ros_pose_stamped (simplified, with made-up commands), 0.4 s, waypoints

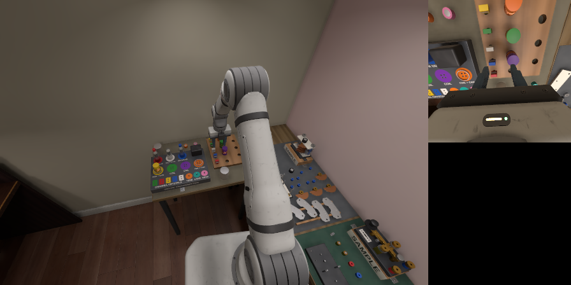R 641 43 829, 0 0 -100, 12 -99 0, 48. Base. Camera 3 141 1528, 68 -8 -73, -11 -99 0
pose: {position: {x: 0.6410, y: 0.0427, z: 0.8288}, orientation: {x: -0.998, y: -0.061, z: 0.002, w: 0.001}}
gripper: {position: 0.0480}
base: {forward: 0.0000, left: 0.0000, turn_left: 0.000}

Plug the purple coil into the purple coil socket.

pose: {position: {x: 0.6501, y: 0.0072, z: 0.8100}, orientation: {x: -0.998, y: -0.061, z: 0.001, w: -0.001}}
base: {forward: 0.0002, left: 0.0000, turn_left: 0.000}
